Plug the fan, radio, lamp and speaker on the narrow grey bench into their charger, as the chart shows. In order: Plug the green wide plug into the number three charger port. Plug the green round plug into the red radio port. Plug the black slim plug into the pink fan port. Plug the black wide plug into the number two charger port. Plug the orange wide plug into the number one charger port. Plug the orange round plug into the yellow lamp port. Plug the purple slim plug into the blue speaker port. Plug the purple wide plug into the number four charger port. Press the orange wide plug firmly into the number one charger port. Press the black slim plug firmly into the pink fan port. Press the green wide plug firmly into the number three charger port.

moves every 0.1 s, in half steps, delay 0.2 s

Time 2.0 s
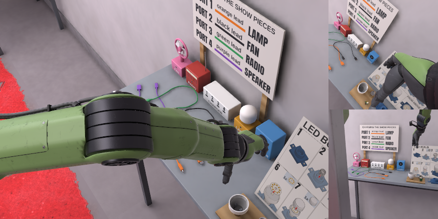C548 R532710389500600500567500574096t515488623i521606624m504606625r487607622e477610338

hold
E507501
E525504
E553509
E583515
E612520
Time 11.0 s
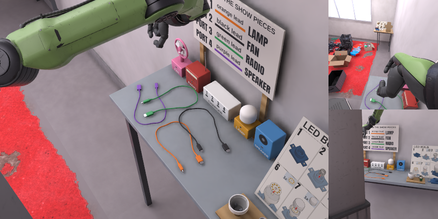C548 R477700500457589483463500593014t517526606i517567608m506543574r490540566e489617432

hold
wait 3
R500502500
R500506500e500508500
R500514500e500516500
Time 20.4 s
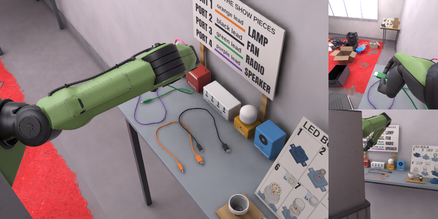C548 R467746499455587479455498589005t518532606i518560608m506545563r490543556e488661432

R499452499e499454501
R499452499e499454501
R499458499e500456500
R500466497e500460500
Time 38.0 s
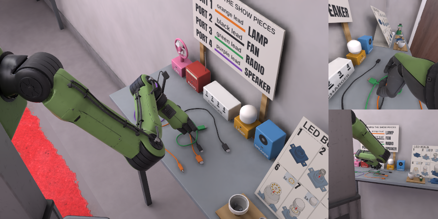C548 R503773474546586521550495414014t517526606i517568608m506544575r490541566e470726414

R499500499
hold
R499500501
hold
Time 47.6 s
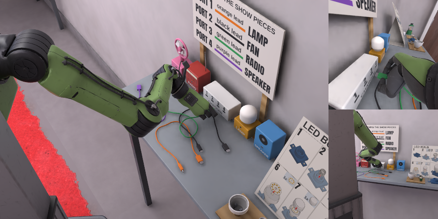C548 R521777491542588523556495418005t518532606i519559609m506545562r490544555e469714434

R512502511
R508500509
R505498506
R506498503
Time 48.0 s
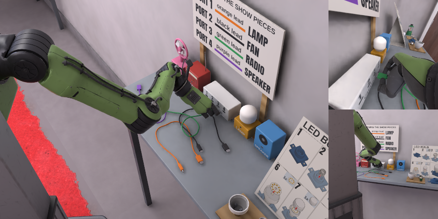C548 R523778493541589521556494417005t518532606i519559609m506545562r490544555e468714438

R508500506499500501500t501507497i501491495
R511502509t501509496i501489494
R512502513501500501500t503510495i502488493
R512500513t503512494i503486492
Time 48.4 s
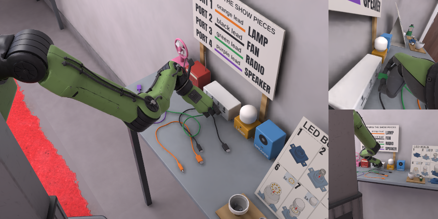C548 R524778493540589520555494417004t516533606i518560608m506545562r490544555e468714439

R511498512t504513493i503485491
Rt504514493i502484490
Rt503515492i500483490
hold
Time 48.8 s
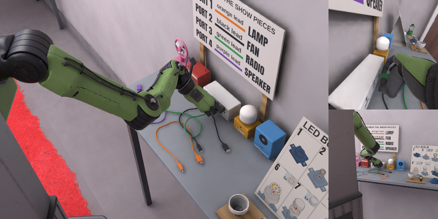C548 R526778495540589521556495417004t516533606i520560609m506545562r490544555e468714441

hold
hold
R501498504
R497498503
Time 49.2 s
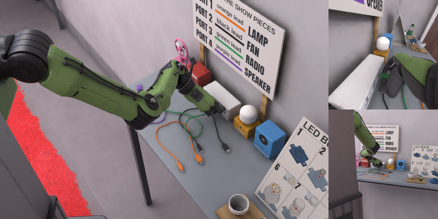C548 R526778495540589521556495417004t516533606i520560609m506545562r490544555e468714441

R488498495503506497500
R478498488504512496500
R473498482504514496500t502512494i501487492
R473498482504514496500t502507497i500491495
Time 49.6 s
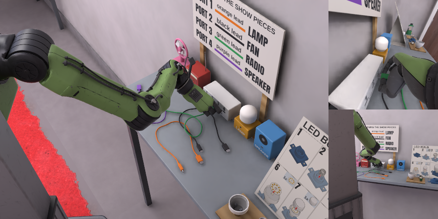C548 R524778494542588521552495415004t517533606i520559609m506545562r490544555e468714439

R484498488503508497500
hold
R500500500
hold
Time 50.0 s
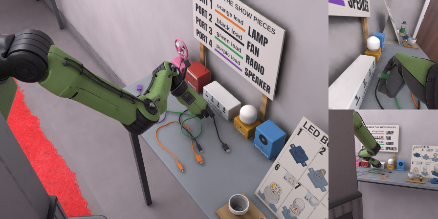C548 R520777491545587520547496412004t517533607i518559609m506545562r490544555e467715437

hold
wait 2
R488500492
R475500485
R462500475
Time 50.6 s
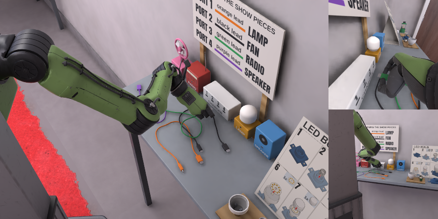C548 R520777491545587520547496412004t517533607i518559609m506545562r490544555e467715436

R456498469499500499500
R461500465
R472504466t501508496i502490495
R488520475i502491495
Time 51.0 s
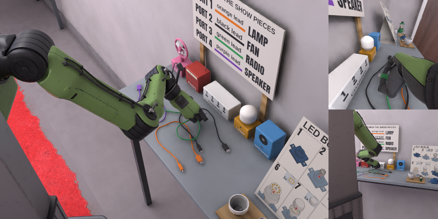C548 R512777486546587520547495412004t517533607i518559609m506545562r490544555e466716429

R501534486501502504500
R503538494503502506500
R500530500
R499516501
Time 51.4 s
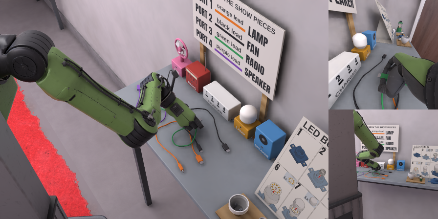C548 R510782481545587520546496411004t517533607i519559609m506545562r490544555e465717427

hold
hold
R500502500500500500500t501509495i501489494
Rt501510495m500500501
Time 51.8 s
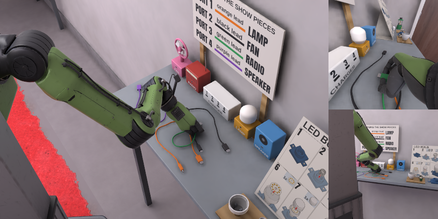C548 R510785481543588520546498411004t517533607i519559609m506545562r490544555e464718427

Rt501506497i501493496m500500503r500499503
Rt500499499i500502498m500499506r500499505
Rt499494500i499507499m500497508r500497509
Rt500493500i499508499m500499509r500499508
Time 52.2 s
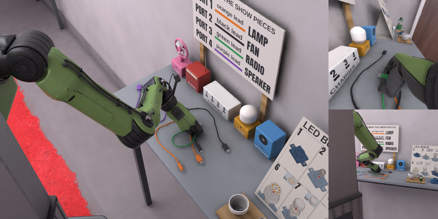C548 R509785481543588520546498411004t518533606i518560609m506545564r490543556e464718428

Rt500493501i499507500r500499508
Rt500495501i500503500r500500507
Rt499496501
Ri500499500r500501504
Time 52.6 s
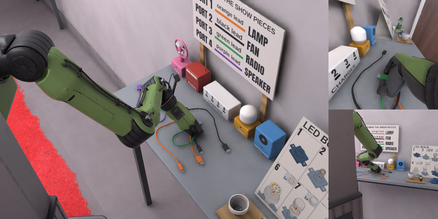C548 R509785481543588520546498411014t518527606i517568608m506543574r490540565e464718428

hold
hold
Rt499499500r500501501
Rr500501500
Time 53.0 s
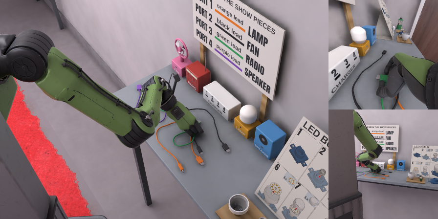C548 R509785481543588520546498411016t517525606i517568608m506543574r490540568e464718428

hold
Rt499500501r500501499
R502498496
R500486494500498497500
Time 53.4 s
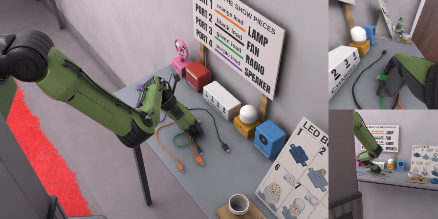C548 R509785481543588520546498411015t517525606i517568608m506543574r490540568e464718428

R498470491499498493500
R495454491498500491500t500501499r500500499
R490444492498500491500
R490452495498500491500
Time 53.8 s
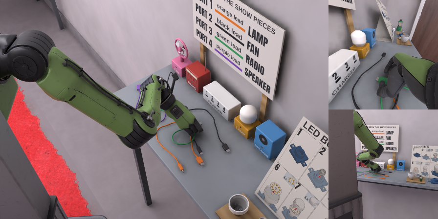C548 R509779480546587519546495412015t517525607i517568608m506543574r490541567e466716425

R494464497497500494500
R499482499
R499494499
hold
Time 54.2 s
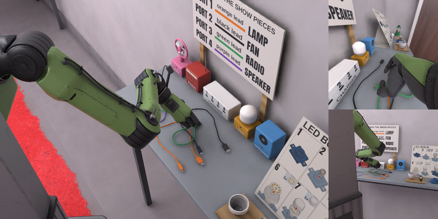C548 R507771479550585518546492412014t517526606i517568608m506543574r490541566e468714424

hold
hold
R497492497499500499500
R490486492
R479488486
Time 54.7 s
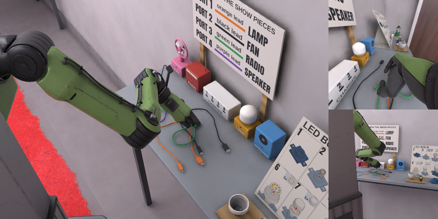C548 R507771479550585518546491412014t517526606i517568608m506543574r490541566e468713424

R470494481
R471498480501500501500
R479500486
R490500492
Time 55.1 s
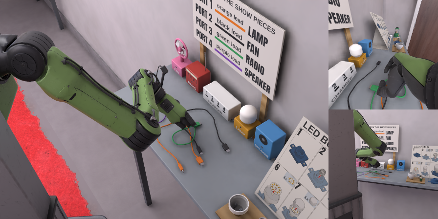C548 R502769476550585518546491412014t517526606i517568608m506543574r490541566e468713420

R496500498
hold
hold
hold
R487504525501492507500
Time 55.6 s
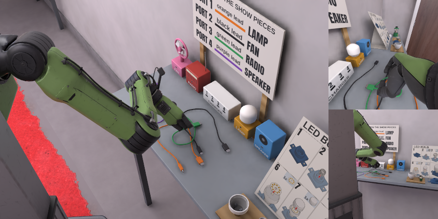C548 R500769475550585518546492412014t517526606i517568608m506543574r490541566e468713419

R476510546502486514500
R481506536501490510500
R494502514
R499500501500498500500
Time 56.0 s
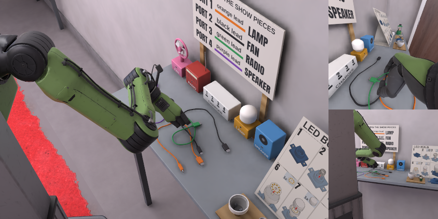C548 R497770481543588522552496415014t517526606i517568608m506543574r490541566e466715422

hold
B500500499
R500500500500500500500 B500500493
B500500486
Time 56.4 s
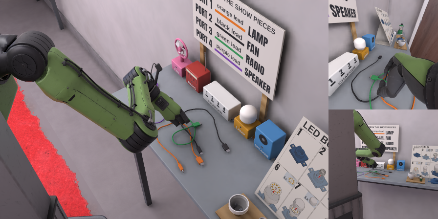C548 R497770481542588522553496415014t517526606i517568608m506543574r490541566e466715422

B500500484
hold
hold
hold
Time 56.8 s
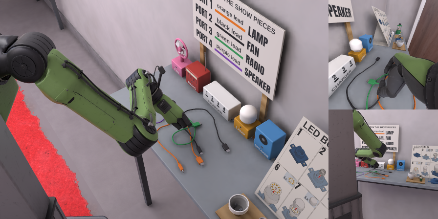C548 R499771476543588521550496413014t517526606i517568608m506543574r490541566e466715418

R518520510500502500500 B500500500
R537540518500504503500
R541552519500506506500
R535552516501504507500
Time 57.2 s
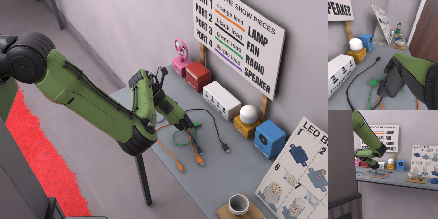C548 R503775478543588520549496413014t517526606i517568608m506543574r490541566e465716421

R521542510503502506500
R507528504
R500516500501500501500
R500512500501500501500
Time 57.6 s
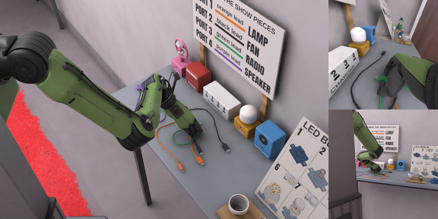C548 R508784481539590520547499412014t517526606i517568608m506543574r490541566e463719426

Rr500499500
hold
Rt499499502
hold
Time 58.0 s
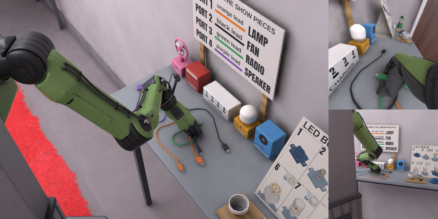C548 R508785481539590521547500412013t518527605i517568608m506543574r490540567e463719426

Rt499500502i500499500
Rt500503501i501495500
Rt500503501
Rt499503501i500495500
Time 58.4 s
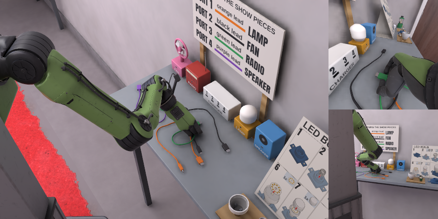C548 R508785481539590521547500412011t518528605i517566608m506543574r490540567e463719426

Ri500495500
Rt499497501i500495500
Rt499497501i501495500
Rt499501500i500498499r500500499
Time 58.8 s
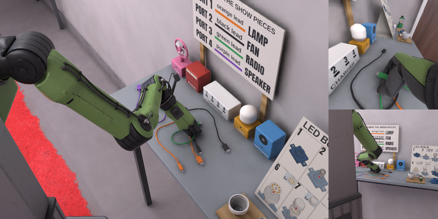C548 R507785481538590521547500412007t518530605i518560608m506543574r490540567e463719427

Rt500506499i501496497m500500498r500500497
Rt500510498i501493495m500500497
Rt500510497i502492495m500500497r500500497
Ri502491495m500500497r500500497
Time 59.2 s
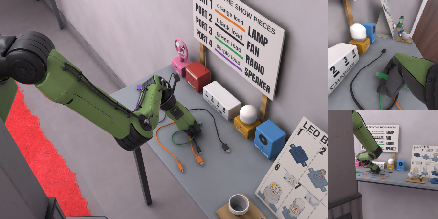C548 R507785481538590521547500412005t519531605i518559608m506543572r490540565e463719427

Rm500500497
Rt500508497m500500497r500500497
Rt500508497i502490495m500500497r500500497
R504500496
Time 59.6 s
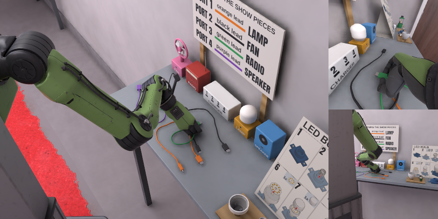C548 R507785481538590521547500412004t519533605i519560608m506543569r490541562e463719427

R504492496499502499500t500508497i501489495m500500497r500501497
R504480496499500496500
R501466499497500494500t500509496m500500497r500501497
R499454499496500493500
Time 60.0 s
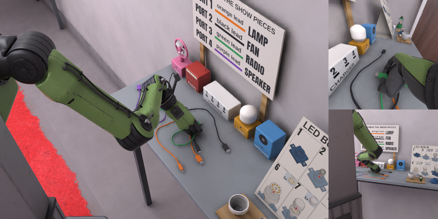C548 R508783481540590520547499412004t518533606i518560609m506544565r490542559e463719426

R499448499497500491500
R499464499m500501499r500501499
R500484500
hold
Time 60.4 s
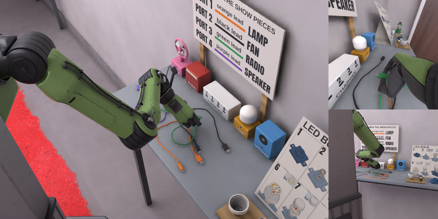C548 R508774481544588518547495412004t517533606i518560609m506544563r490542557e466716425

R500498500500500500500
R500500500i502488494m500501500
R510502507503498500500t502514493i504484490
R525506520506496500500t502515493i504483490
R541510533510492499500t502515492
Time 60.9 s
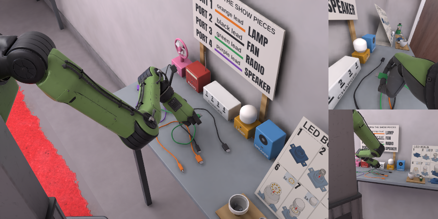C548 R508774481544588518547495412004t517533606i518560609m506545563r490543556e467716425

R550514543516490499500
R546514539516490499500
R535510530511492500500
R520504517506496500500
